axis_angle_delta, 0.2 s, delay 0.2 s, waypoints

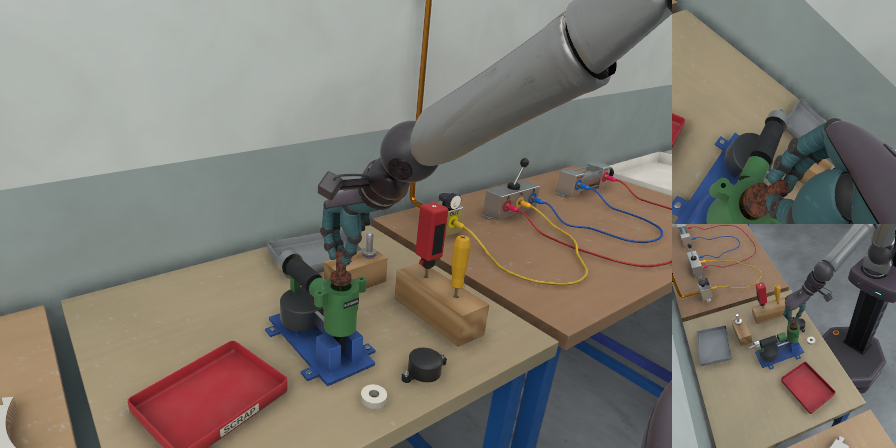R 601 -88 1070, 6 -2 -100, 90 -42 6, 7, tips 15 36 124, 24 57 125, 7 58 126, -10 42 56, -22 42 51. Camera 234 522 1455, 48 -77 -42, -84 -53 2

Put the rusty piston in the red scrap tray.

position: 0.0 0.0 4.4; rotation: 0.16 -0.27 0.95 0.5; gripper: 0.0; thumb: 0.1 2.2 -0.8; index: -0.2 -1.1 -0.4; middle: -0.2 -1.3 -0.6; ring: 0.0 0.0 0.0; little: 0.0 0.0 0.0
